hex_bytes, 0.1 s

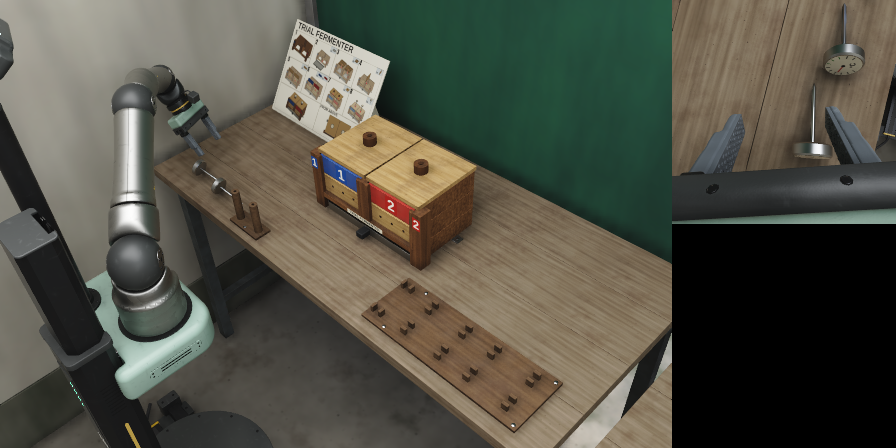R -472 1137 1672, 44 88 -20, -49 5 -87, 72. Base. Camera 1234, -6 66 75, 100 9 0

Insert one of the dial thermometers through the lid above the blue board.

7848618147B07FC85A51C800800800
